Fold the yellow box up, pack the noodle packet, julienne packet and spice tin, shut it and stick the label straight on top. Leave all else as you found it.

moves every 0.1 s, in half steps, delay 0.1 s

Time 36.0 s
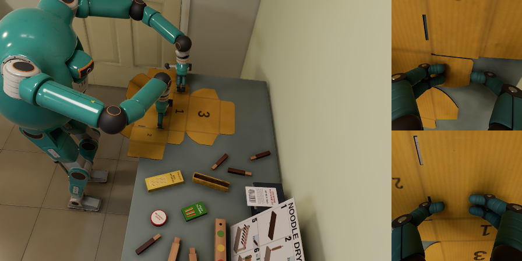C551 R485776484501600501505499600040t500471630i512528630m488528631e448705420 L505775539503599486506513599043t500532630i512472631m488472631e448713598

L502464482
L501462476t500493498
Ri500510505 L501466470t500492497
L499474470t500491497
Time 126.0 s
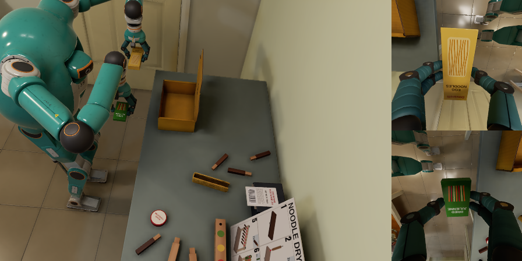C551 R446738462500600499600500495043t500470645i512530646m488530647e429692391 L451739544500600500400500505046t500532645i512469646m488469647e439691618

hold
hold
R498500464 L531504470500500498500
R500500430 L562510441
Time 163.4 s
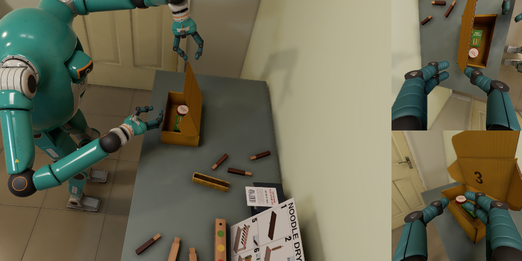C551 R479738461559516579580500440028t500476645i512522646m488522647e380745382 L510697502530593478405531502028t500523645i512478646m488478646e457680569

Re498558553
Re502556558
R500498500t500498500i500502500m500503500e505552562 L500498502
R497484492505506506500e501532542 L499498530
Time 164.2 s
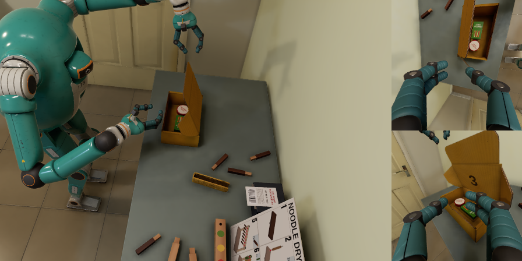C551 R479733458563514576576509435032t500475645i512524646m488524647e378762399 L510697512530593478405531502033t500525645i512476647m488475646e456681580

R513490490542540534500 L497514543515532494500
R515488490542538534500 L496514515523546487500
R515490490542538534500e516540587 L494520497527554487500
R515490492542540534500 L493522491527558487500
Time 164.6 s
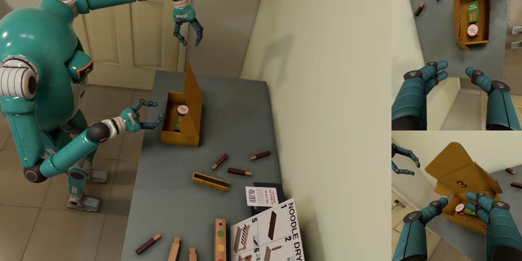C551 R482730455581511557545550426032t500475645i512524646m488524647e376769409 L509699525531593481410535526033t500525645i512476647m488475646e454683589

R515488492542540534500 L493522489526558485500
R515488492540540534500 L493524491526558485500
R515488492540538534500 L493524489527558487500
R515490490542538534500 L493522489527558487500
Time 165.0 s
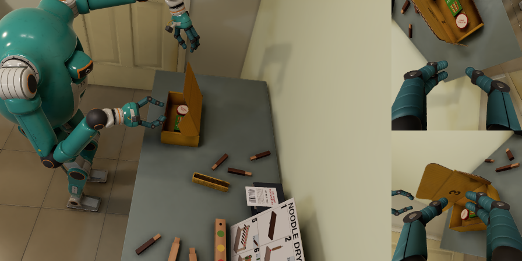C551 R486728453592518535508579439032t500475645i512524646m488524647e384775431 L507704523534593486435534568033t500525645i512476647m488475646e454684589

R517488490542540534500e576482602 L493522489526558485500
R517488490540540534500e583466628 L493522491526558485500
R517490494540538536500e581452616 L493524493527558487500
R517490494540538536500 L493522493527558487500
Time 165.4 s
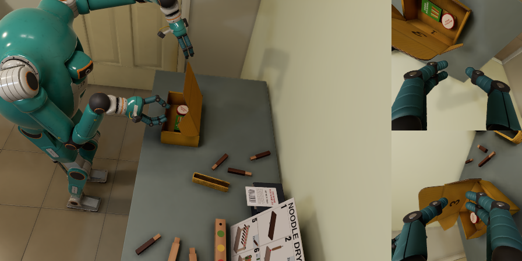C551 R489726451593531518476591465032t500475645i512524646m488524647e400771454 L506708521538592489470524592033t500525645i512476647m488475646e454685590

R517488490540540534500 L493522489526558485500
R517488490540540534500 L493524489526558485500
R519488490540538534500e569426555 L493522491527556487500
R519488488540538534500e564406583 L493522491525556487500
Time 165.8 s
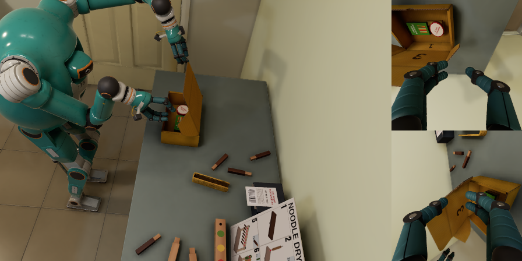C551 R492724449586552504448585505032t500475645i512524646m488524647e416758467 L505713519544589489515505599033t500525645i512476647m488475646e453686592

R519486488540540534500e555386596 L493522491525558485500
R515490492534534530500e541388582 L493520493523550487500
R508494495518518518500e521432544 L495514494519540490500
R502500496 L498512496511524495500
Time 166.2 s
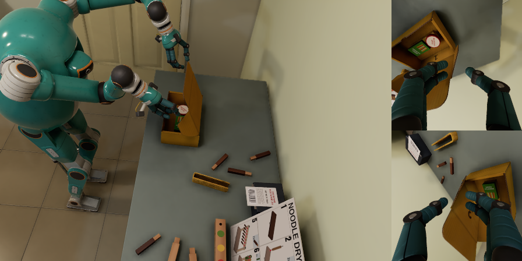C551 R496721446569572502436559549032t500475645i512524646m488524647e428736486 L503718517549586486557481580033t500525645i512476647m488475646e453687594

hold
L498500500500502500500
hold
R500500500498500500500
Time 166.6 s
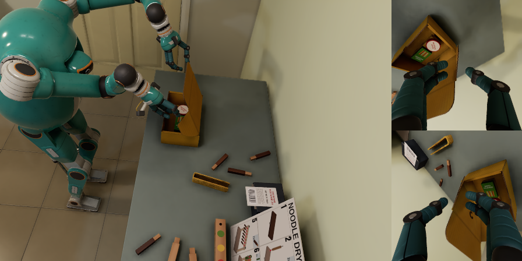C551 R496721446567574502436556552032t500475645i512524646m488524647e429733487 L503720516549586485565475572033t500525645i512476647m488475646e452688595

R499500488478478500500
R495500470452446499500e515506472
R492500461436428499500e516492484
R492498463431422498500e513482494
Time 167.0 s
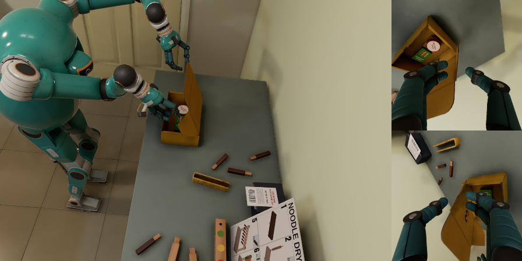C551 R496721443567575501428564528032t500475645i512524646m488524647e431734484 L502720517549586485565476572033t500525645i512476647m488475646e452688595

R494496464431422498500e514480496 L500498500
R494498464431424498500e514480496
R495502470430424500500e512486497
R496500480429424498500e508490497
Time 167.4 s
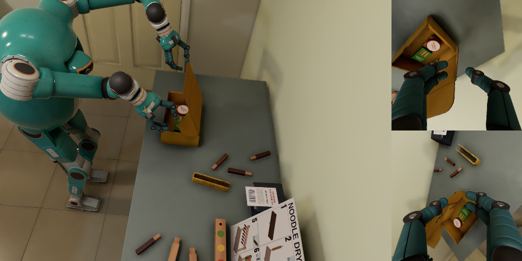C551 R494721434567574502435559452032t500475645i512524646m488524647e434730483 L502720516549586485565476572033t500525645i512476647m488475646e452688595

R499498490429422498500e504494498
R502498496429422498500e502496498
R502500498432424500500e502498498
R502500498432424500500e502500498
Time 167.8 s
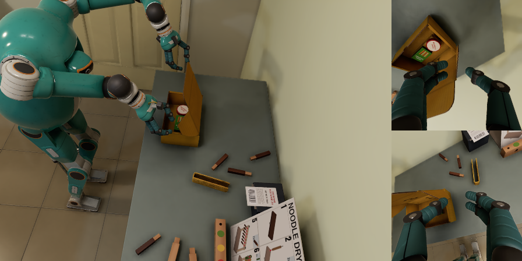C551 R494720432567574501480519404032t500475645i512524646m488524647e435729482 L502720516549586485565475572033t500525645i512476647m488475646e452688595

R502498500431422498500e502498498
R502498500431422498500e502498500
R502500498431424498500e502500498
R502498498429424498500e502500498
